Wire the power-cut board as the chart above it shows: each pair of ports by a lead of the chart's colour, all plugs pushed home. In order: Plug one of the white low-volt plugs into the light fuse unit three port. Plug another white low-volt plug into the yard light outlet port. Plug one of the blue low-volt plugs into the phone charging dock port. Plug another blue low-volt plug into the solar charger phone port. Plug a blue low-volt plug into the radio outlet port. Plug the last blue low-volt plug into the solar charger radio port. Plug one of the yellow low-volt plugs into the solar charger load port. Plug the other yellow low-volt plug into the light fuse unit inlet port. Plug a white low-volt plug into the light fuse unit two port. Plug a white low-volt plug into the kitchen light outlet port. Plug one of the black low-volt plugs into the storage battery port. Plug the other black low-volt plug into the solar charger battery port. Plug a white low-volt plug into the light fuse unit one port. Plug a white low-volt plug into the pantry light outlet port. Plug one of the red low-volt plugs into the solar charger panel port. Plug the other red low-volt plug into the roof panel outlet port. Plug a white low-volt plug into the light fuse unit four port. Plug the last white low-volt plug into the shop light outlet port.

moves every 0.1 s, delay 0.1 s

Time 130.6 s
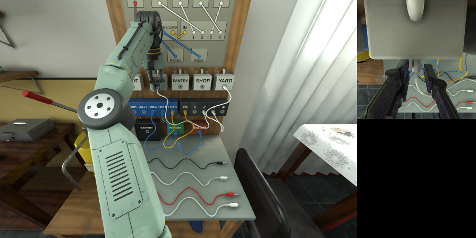C533 R474547397500598519600501500025e460537311 E500533

hold
R500499499
R500493496
R500485491
R498479481500498500500e497487488
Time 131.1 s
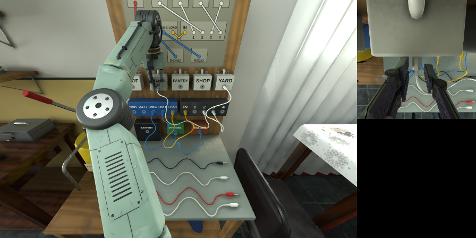C533 R474545396500598520600500500025e460536311 E500533

R495478472500495500500e488486480
R492487466500489500500e475492475
R489501463500484499500e465499470
R484521465500478499500
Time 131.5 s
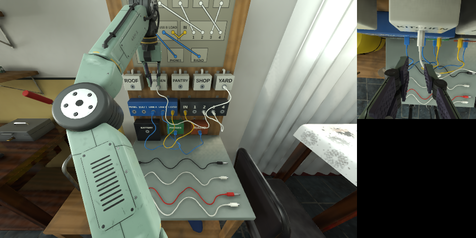C533 R472537385498598520600501508025e454531303 E500533

R480537468500473500500
R479549475500471500500e462517471
R480553481500471499500e469517475
R480556486500470499500e475518480
